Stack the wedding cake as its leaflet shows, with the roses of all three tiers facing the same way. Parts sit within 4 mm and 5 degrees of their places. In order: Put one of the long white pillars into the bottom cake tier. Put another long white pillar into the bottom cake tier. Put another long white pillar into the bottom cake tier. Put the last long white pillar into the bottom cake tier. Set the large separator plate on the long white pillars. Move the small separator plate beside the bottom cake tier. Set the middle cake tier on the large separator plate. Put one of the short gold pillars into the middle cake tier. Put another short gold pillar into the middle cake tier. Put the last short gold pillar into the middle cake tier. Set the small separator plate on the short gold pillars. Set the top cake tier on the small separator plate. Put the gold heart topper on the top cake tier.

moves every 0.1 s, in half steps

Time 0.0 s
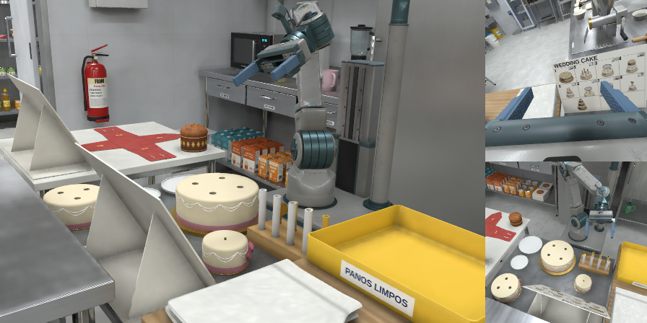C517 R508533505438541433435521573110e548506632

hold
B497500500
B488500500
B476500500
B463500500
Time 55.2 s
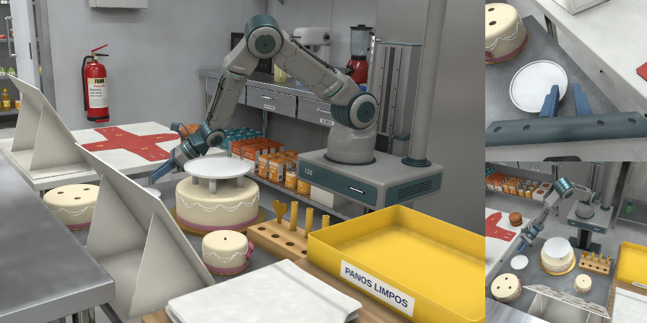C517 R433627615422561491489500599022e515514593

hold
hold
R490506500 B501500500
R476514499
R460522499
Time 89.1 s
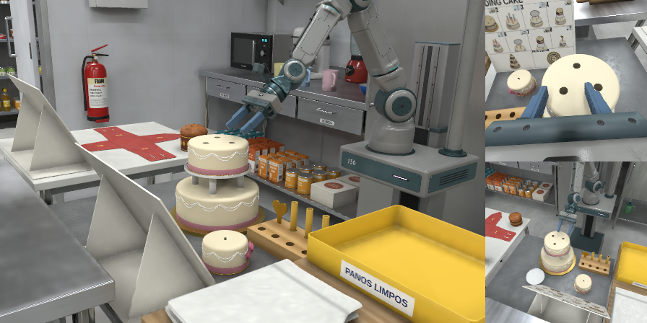C517 R500575567434558452441500581047e585484644

R597506444500488500500
R599512444502486498500
R597516444502486498500
R597524444500486498500
R595532446500486498500
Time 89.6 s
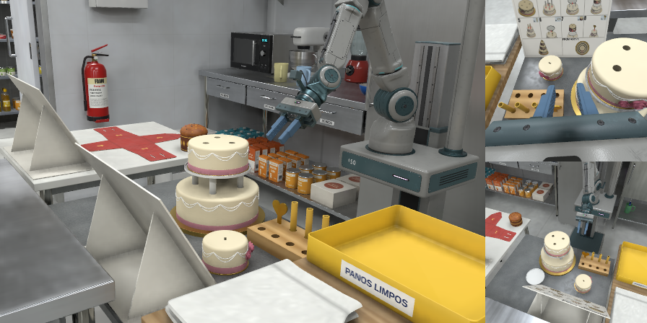C517 R526578552441559445432500573034e592481638

R591538448502486498500
R591542448502486498500
R589550450500486498500
R587556452500488498500
R583560454502488498500
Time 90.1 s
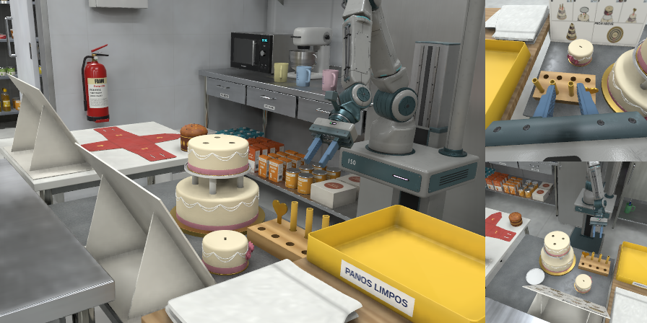C517 R550590539448560439424500565034e588485629

R581562454502486500500
R577558458500488500500
R569552462500490498500
R551538471500492498500
R532524481500494500500
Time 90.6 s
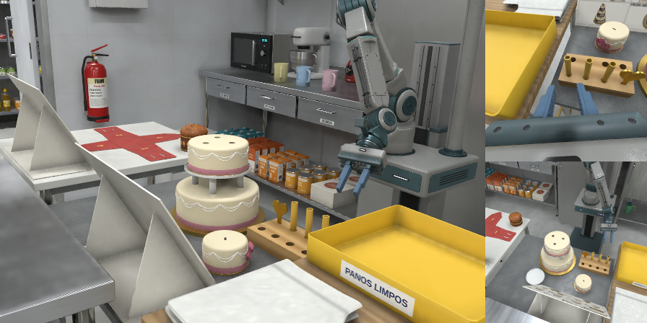C517 R568604529455561434418501557034e581495615

R514510494
hold
hold
hold
B501500500
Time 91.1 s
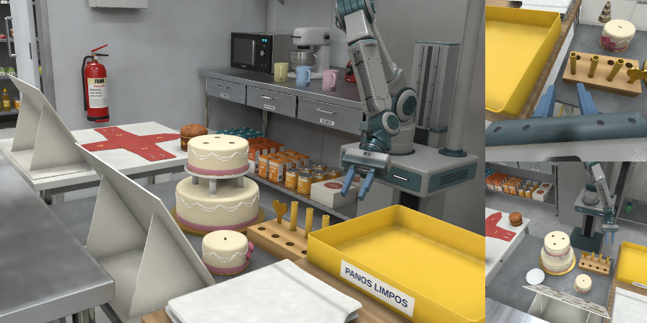C517 R570605528456561434417500556034e581496613

R500500500 B510500500
B524500500
B535500500
B535500500
B523500500
